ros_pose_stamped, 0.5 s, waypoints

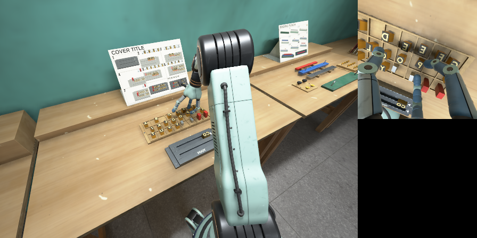R 375 -371 58, 11 15 -98, -54 -82 -19, 71, tips 0 -82 147, 21 12 147, -21 12 146. Base. Camera 28 146 577, 45 -57 -69, -78 -62 0
pose: {position: {x: 0.3750, y: -0.3707, z: 0.0577}, orientation: {x: -0.953, y: 0.288, z: -0.033, w: 0.091}}
gripper: {position: 0.0712}
thumb: {thumb_x: 0.0000, thumb_y: -0.0821, thumb_z: 0.1465}
index: {index_x: 0.0212, index_y: 0.0121, index_z: 0.1470}
middle: {middle_x: -0.0211, middle_y: 0.0118, middle_z: 0.1464}
base: {forward: 0.0000, left: 0.0000, turn_left: 0.000}

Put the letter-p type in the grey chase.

pose: {position: {x: 0.3781, y: -0.3682, z: 0.0517}, orientation: {x: -0.932, y: 0.351, z: -0.039, w: 0.088}}
gripper: {position: 0.0719}
thumb: {thumb_x: 0.0000, thumb_y: -0.0818, thumb_z: 0.1467}
index: {index_x: 0.0210, index_y: 0.0121, index_z: 0.1467}
middle: {middle_x: -0.0216, middle_y: 0.0121, middle_z: 0.1468}
